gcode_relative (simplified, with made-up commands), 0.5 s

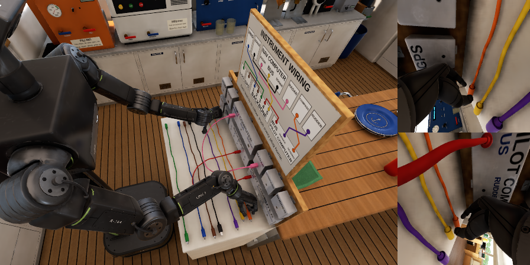R 591 -271 823, -2 -69 -72, 100 -3 -1, 13, tips 13 21 104, 13 58 106, 6 36 63, -9 34 55, -18 33 50. L 602 271 823, 1 70 -72, -100 1 0, 13, tips 13 -22 104, 12 -57 106, 6 -37 62, -9 -34 55, -18 -32 50. Base. Camera 353 -406 1661, 13 56 -82, 97 -24 -1

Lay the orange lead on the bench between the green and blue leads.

T1 G91 G1 X-0.1 Y-0.3 Z-6.6 A0.0 B0.0 C0.0 S13.1
T2 G91 G1 X-0.5 Y-0.3 Z-6.4 A0.0 B-0.1 C0.1 S12.9
